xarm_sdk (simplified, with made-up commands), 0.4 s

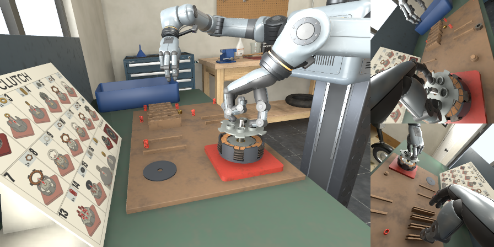R 584 -192 184, 0 0 -100, 53 85 0, 62, tips 17 9 124, 27 84 125, 6 90 125, -13 40 67. L 558 170 112, 19 9 -98, -46 89 0, 23, tips 17 -19 108, 26 -73 109, 6 -45 64, -14 -43 56. Base. Camera 849 541 310, -35 -86 -38, -92 40 -6
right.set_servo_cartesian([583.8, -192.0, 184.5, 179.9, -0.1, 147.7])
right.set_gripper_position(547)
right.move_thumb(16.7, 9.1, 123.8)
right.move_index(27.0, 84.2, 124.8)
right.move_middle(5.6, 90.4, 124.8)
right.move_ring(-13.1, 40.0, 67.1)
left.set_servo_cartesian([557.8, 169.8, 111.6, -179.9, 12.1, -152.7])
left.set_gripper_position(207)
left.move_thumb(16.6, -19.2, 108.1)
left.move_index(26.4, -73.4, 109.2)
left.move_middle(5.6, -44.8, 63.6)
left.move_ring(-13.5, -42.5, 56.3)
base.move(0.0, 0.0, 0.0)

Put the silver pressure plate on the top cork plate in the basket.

right.set_servo_cartesian([583.4, -192.4, 184.5, 179.8, -0.1, 147.7])
right.set_gripper_position(250)
right.move_thumb(16.8, 26.6, 123.9)
right.move_index(25.5, 67.2, 124.9)
right.move_middle(5.6, 70.7, 124.9)
right.move_ring(-12.6, 39.8, 67.8)
left.set_servo_cartesian([557.1, 169.5, 108.9, -179.8, 12.5, -152.7])
left.set_gripper_position(71)
left.move_thumb(18.8, -32.0, 104.8)
left.move_index(25.4, -61.8, 104.7)
left.move_middle(5.6, -44.9, 63.6)
left.move_ring(-13.3, -41.8, 56.8)
